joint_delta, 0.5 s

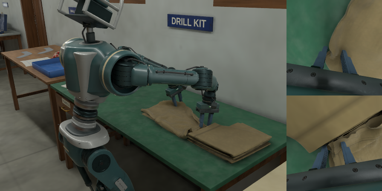R joints 82 31 -109 68 -82 73 -37, 521 -225 835, -15 0 -99, -94 31 14, 35. L joints 82 11 -113 53 86 -54 -44, 629 98 833, 27 -1 -96, -96 4 -27, 35. Torso joints 431. Base. Camera -523 -1151 1519, 54 76 -35, 81 -59 -4

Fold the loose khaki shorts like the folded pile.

R551513492528525530507506 L540522514542507466506506 T498
